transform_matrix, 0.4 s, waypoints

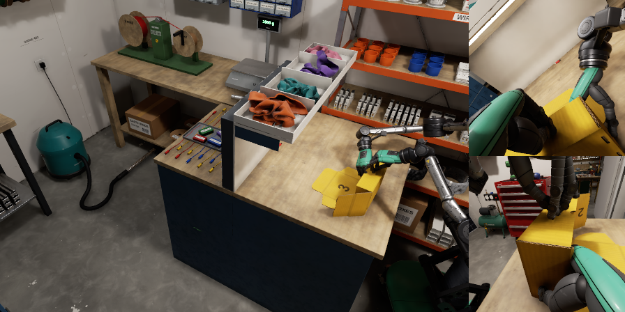R 438 -242 909, -52 40 -75, 55 84 6, 5, tips 15 38 122, 21 58 123, 4 59 123, -12 60 122, -28 62 109. L 476 -181 1013, 19 -10 -98, -85 49 -21, 0, tips 11 -49 119, 20 -43 123, 2 -50 124, -12 -50 122, -28 -84 110. Base. Camera 1021 976 1982, 5 -77 -63, -100 -7 1
right matrix: -0.656 0.545 -0.522 0.438 0.379 0.836 0.398 -0.242 0.653 0.063 -0.755 0.909; gripper: 0.005; thumb: 0.015 0.038 0.122; index: 0.021 0.058 0.123; middle: 0.004 0.059 0.123; ring: -0.012 0.060 0.122; little: -0.028 0.062 0.109
left matrix: -0.497 -0.847 0.189 0.476 -0.868 0.486 -0.102 -0.181 -0.005 -0.214 -0.977 1.013; gripper: 0.000; thumb: 0.011 -0.049 0.119; index: 0.020 -0.043 0.123; middle: 0.002 -0.050 0.124; ring: -0.012 -0.050 0.122; little: -0.028 -0.084 0.110
base: 0.000 0.000 0.000

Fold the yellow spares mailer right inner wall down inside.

right matrix: -0.661 0.549 -0.512 0.440 0.379 0.833 0.403 -0.242 0.648 0.072 -0.759 0.909; gripper: 0.000; thumb: 0.017 0.063 0.112; index: 0.020 0.044 0.119; middle: 0.004 0.052 0.122; ring: -0.012 0.054 0.121; little: -0.028 0.058 0.109
left matrix: -0.494 -0.850 0.181 0.477 -0.869 0.485 -0.097 -0.179 -0.005 -0.205 -0.979 1.006; thumb: 0.015 -0.061 0.113; index: 0.021 -0.039 0.121; middle: 0.004 -0.044 0.122; ring: -0.012 -0.051 0.122; little: -0.028 -0.086 0.110
base: 0.000 0.000 0.001
